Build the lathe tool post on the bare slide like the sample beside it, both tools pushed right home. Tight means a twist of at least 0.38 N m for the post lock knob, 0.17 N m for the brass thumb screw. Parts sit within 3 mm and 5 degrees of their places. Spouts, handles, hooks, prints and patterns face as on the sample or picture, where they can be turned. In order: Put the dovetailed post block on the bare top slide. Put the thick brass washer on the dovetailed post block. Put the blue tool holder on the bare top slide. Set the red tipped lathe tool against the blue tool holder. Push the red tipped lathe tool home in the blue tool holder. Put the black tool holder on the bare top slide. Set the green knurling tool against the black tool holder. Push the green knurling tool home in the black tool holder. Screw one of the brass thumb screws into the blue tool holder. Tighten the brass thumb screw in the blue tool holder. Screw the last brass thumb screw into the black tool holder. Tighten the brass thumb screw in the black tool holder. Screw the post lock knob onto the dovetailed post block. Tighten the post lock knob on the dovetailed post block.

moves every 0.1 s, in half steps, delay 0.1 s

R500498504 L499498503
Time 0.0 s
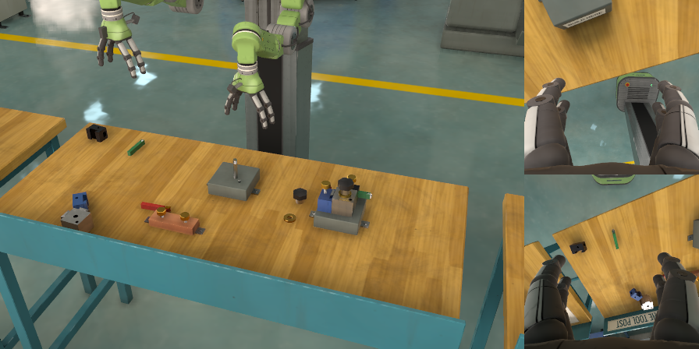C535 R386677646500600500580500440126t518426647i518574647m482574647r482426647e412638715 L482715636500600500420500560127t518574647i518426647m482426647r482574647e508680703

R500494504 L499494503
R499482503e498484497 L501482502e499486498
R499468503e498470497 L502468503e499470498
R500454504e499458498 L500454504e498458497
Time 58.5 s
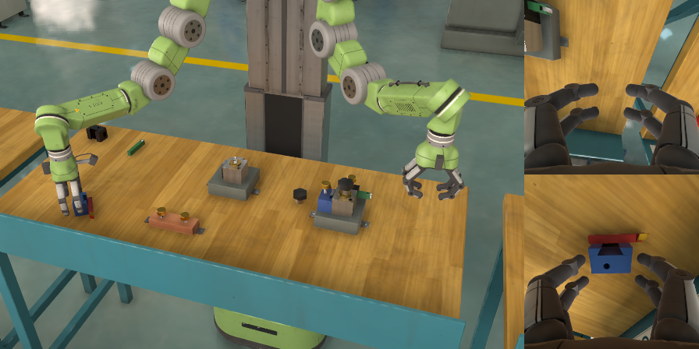C535 R360740561500600500529500404073t519456646i518544646m482544647r482456646e416674614 L593707520499600500599501486034t519525631i518475630m482475631r482525630e560665586

hold
hold
hold
R500498504
hold
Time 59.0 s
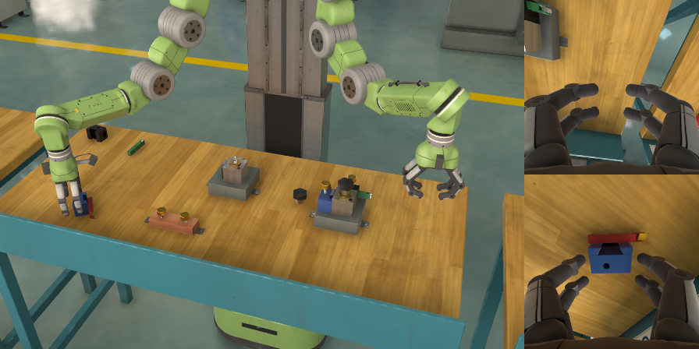C535 R360740561500600500529500404073t519456646i518544646m482544647r482456646e416674614 L593707520500600500599500486034t519525631i518475630m482475631r482525630e560665586

hold
hold
R501502502t500506500i500494500m500494500r500506500
Rt500512500i500489500m500489500r500511500
R501504502t500512500i500488500m500488500r500512500
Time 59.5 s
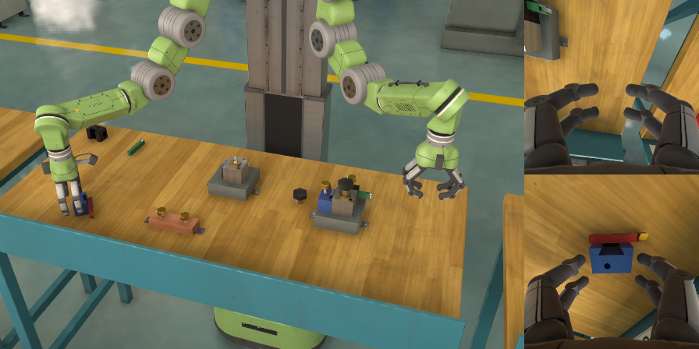C535 R360741561500600500529500404070t519457646i518543646m482543646r482457646e416674614 L593707520500600500599500486034t519525631i518475630m482475631r482525630e560665586

Rt500512500i500488500m500488500r500512500
Rt500500501
R501500502t500513497i500481496m500483496r500517496
Rt500527490i500462485m500467486r500533486
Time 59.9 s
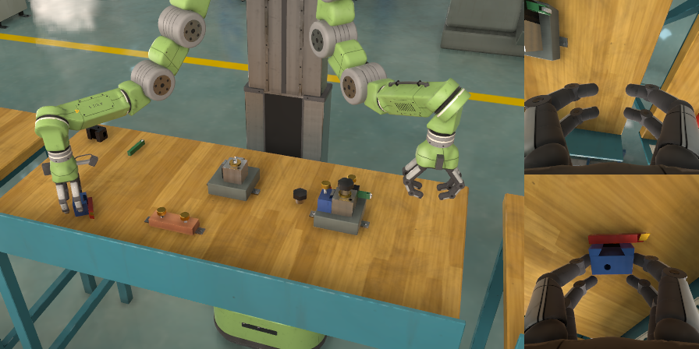C535 R360741561500600500529500404052t519466647i518535647m482529647r482470647e416674614 L593707520500600500599500486034t519525631i518475630m482475631r482525630e560665586

Rt500538484i500450475m500458477r500542477
Rm500471484r500529484 Li500499501r500500501
Rt500541482i500447472m500479489r500521489 Lt500506506i500494506m500494506r500505506
Lt500517513i500479515m500479515r500520515
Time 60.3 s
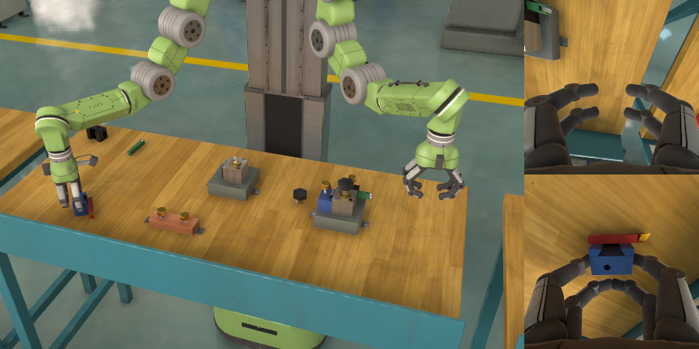C535 R360741561500600500529500404049t519468646i518533646m482505637r482495637e416674614 L593707520500600500599500486034t519525631i518475630m482475631r482525630e560665586

Rm500479488 Lt500532516i500463516m500463516r500537516
Lt500539510i500460509m500460509r500540509
hold
Rm500480487 Lt500516499i500487499m500487499r500513499
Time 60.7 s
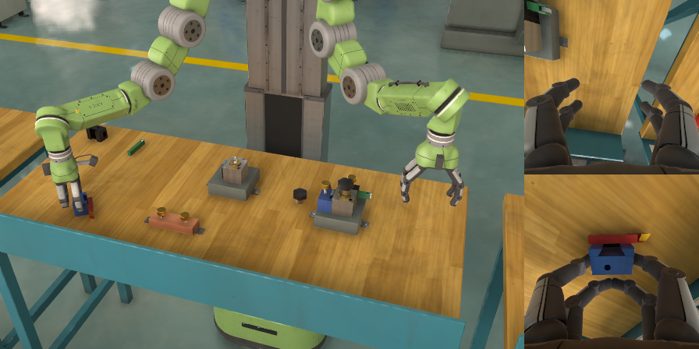C535 R360741561500600500529500404049t519468646i518533646m482505639r482495639e416674614 L593707520500600500599500486103t519558648i518439648m482439648r482561648e560665586

Rt500540483r500520487 Lt500506498i500496499m500496499
hold
R501496502t500539484i500448474m500481488r500518488 Lt500497500i500502500m500503500r500497500
R506478501500502500500t499537485i500450476m500483490r500516490 Lt500491500i500508500m500508500r500491500
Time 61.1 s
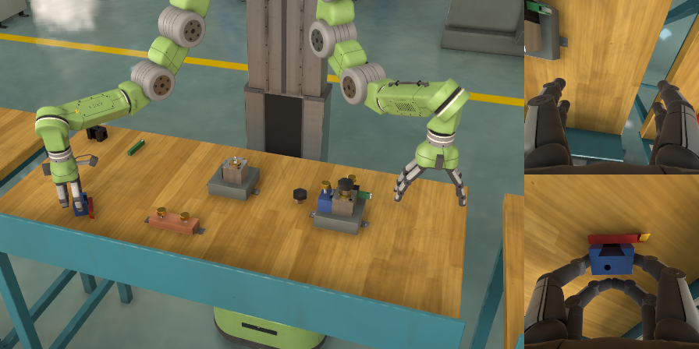C535 R360741561500600500529500404049t519468646i518533646m482505639r482495639e416674614 L593707520500600500599500486127t519573647i518426647m482426647r482574647e560665586

R515458498500504500500t499535486i500452478m500485491r500515491 Lt500488500i500512500m500512500r500489500
R542440488500510500500t500534487i500453479m500486492r500514492 Lt500490500i500511500m500511500r500490500
R571434481500514500500t501533488i500454480m500487493r500513493 Lt500493499i500511499m500511499r500490499
R593436479500516500500 Lt500495500i500511500m500511500r500490500
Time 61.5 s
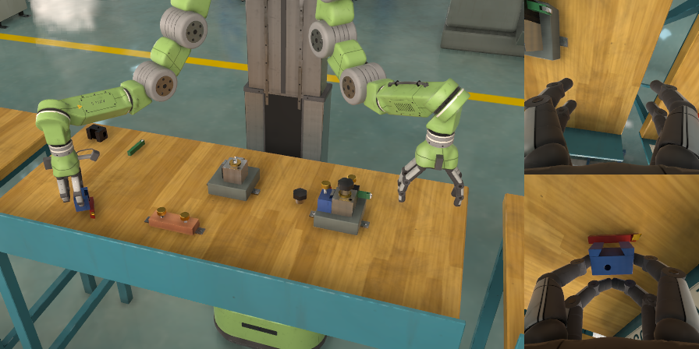C535 R364735560500600500525500403049t518468646i518533647m482505639r482495639e419675615 L593707520500600500599500486107t519561647i518438647m482438647r482562647e560665586

R603444480500518500500t500533488i500455481 Lt500495500i500511500m500511500r500490500
R609454486501518497500m500487493 Lt500494500i500512500m500512500r500489500
R608460491501518497500 Lt500493500i500511500m500512500r500489500
R610466499501518497500t500532489r500512494 Lt500492500i500512500m500512500r500489500
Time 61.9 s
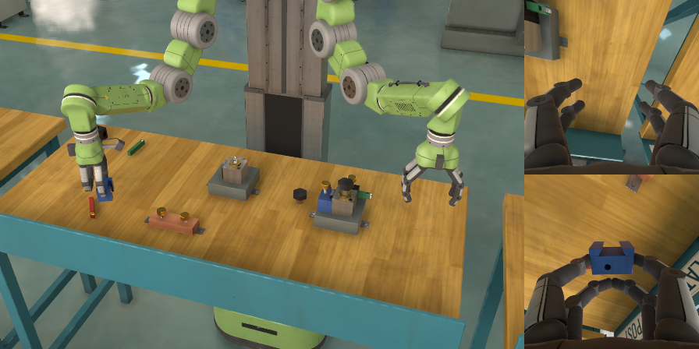C535 R384723556499600500513500401049t519468646i518533647m482505639r482495639e429678617 L594707520500600500599500486087t519554647i518452647m482452647r482550647e560665586

R611470508501518497500 Lt500492500i500512500m500512500r500489500
R613472519501518497500 Lt500491500i500505500m500505500r500489500
R611476527501520497500i500456482m500488494 Lt500491500i500505500m500505500r500495500
R608480536502518499500 Lt500490500i500503500r500495500
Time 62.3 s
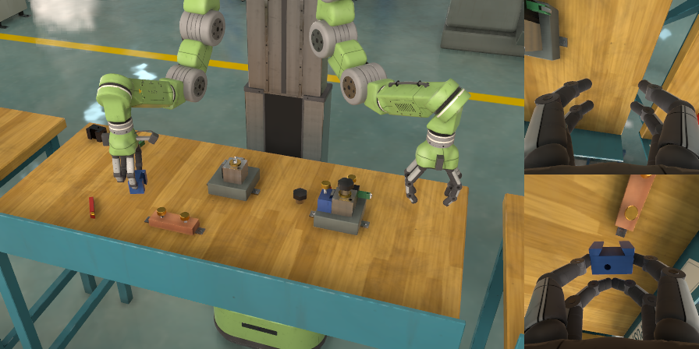C535 R405718556499600500502500400049t519468646i518533647m482505639r482494639e440680623 L593707520500600500599500486066t519545647i518464647m482464647r482538647e560665586

R606484545502518499500 Lt500499499i500504499m500504499r500496499
R602488557501518497500t499531489i500457482m500489494r500511494 Lt500496499i500510498m500510498r500490498
R597490564499518498500i500457483r500511495 Lt500496500i500501500m500501500r500499500
R592494572501518497500t500530490 Lt500496500i500503500m500503500r500497500
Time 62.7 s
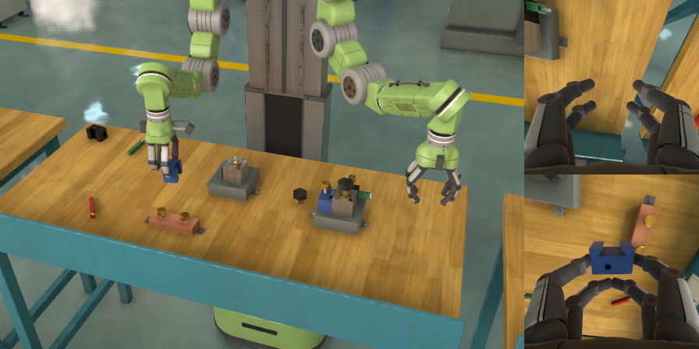C535 R430714566499600500486500401049t519468646i518534647m482505639r482494639e448679635 L594707520500600500599500486052t519537646i518470646m482470646r482530646e560665586

R587498575501518497500m500489495 Lt500497501i500496501m500496501r500504501
R580504579501518497500
R572508580502516499500
R554510568502510499500i500458484m500490495r500510495
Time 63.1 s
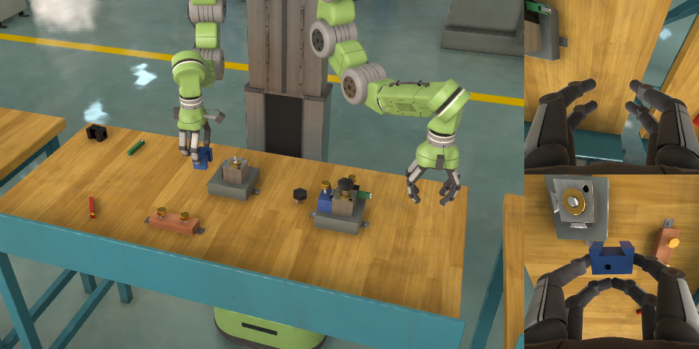C535 R449713581499600499474499404049t519468646i518533647m482506640r482494640e451679653 L594707520500600500599500486047t519532647i518469646m482470646r482531647e560665586

R536510550
R520506528501502497500
hold
R499500503t500529490i500459484m500491495r500509495
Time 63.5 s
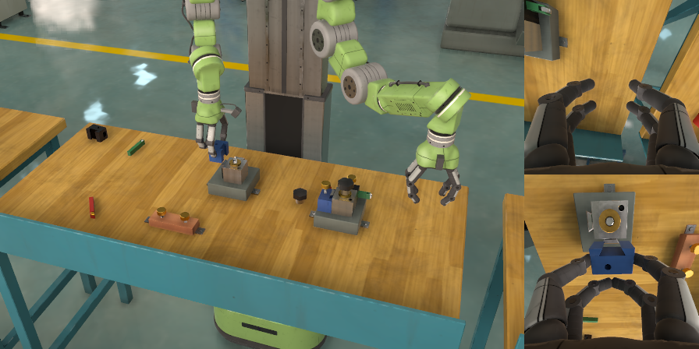C535 R458715591499600500469500405049t519468646i518534647m482506640r482494640e449680662 L594707520500600500599500486048t519532647i518468647m482468647r482532647e560665586

hold
hold
hold
hold
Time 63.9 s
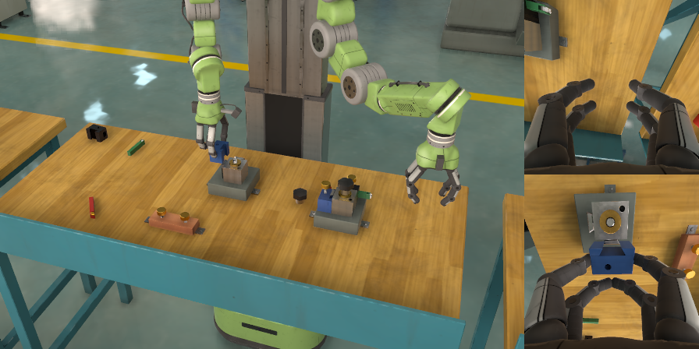C535 R458715591500600500469500405049t519469646i518534647m482506640r482494640e449681662 L594707520500600500599500486048t519532647i518468647m482468647r482532647e560665586

L498496504
R499498503
L498498504
hold
hold
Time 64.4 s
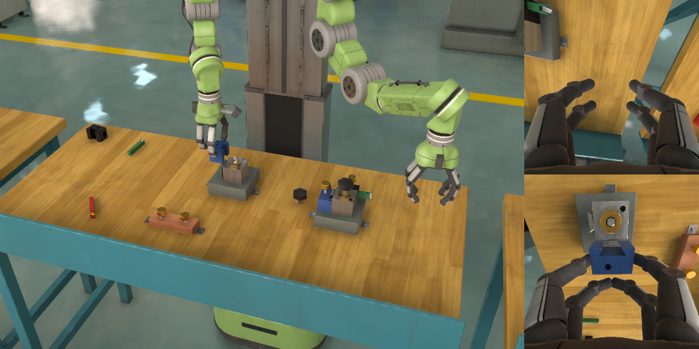C535 R458716591500600500469500405049t519469646i518534647m482506640r482494640e449681663 L593707520500600500599500486048t519532647i518468647m482468647r482532647e560665586

R498504504499498498500
R496510505
R496512505500498500500
R499512503e499502506
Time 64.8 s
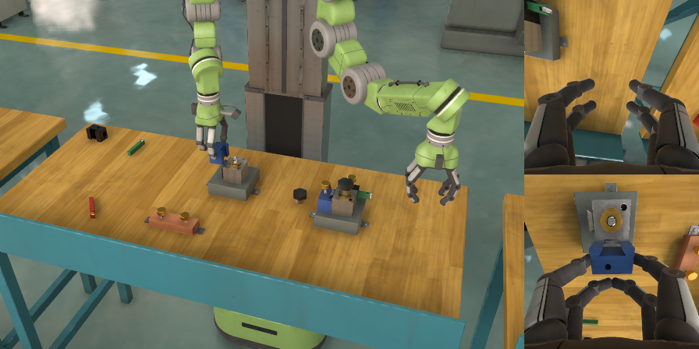C535 R457717591500600500470500405049t519469646i518534647m482506640r482494640e449681663 L593707520500600500599500486048t519532647i518468647m482468647r482532647e560665586

R501512502e499500506
R500512504
R499506503
R499500503
